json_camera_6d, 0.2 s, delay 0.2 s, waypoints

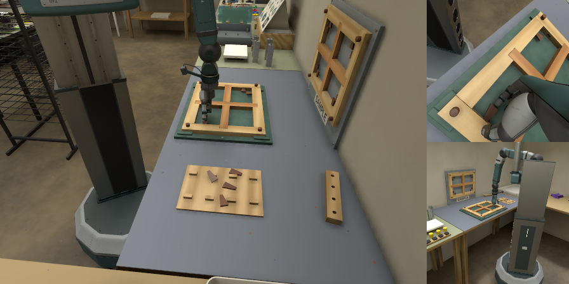R -31 -93 964, -6 100 2, 7 -1 100, 27, tips 15 17 124, 16 75 125, 6 44 74. Base. Camera 1366, 1 -79 -62
{"arm": {"position": [-0.031, -0.093, 0.964], "rotation": [-0.996, -0.064, 0.069, 0.070, -0.015, 0.997], "gripper": 0.027, "thumb": [0.015, 0.017, 0.124], "index": [0.016, 0.075, 0.125], "middle": [0.006, 0.044, 0.074]}, "base": [0.000, 0.000, 0.000]}

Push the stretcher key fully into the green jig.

{"arm": {"position": [-0.030, -0.094, 0.963], "rotation": [-0.995, -0.064, 0.075, 0.076, -0.017, 0.997], "gripper": 0.028, "thumb": [0.015, 0.017, 0.124], "index": [0.016, 0.076, 0.125], "middle": [0.006, 0.044, 0.073]}, "base": [0.000, 0.000, 0.000]}
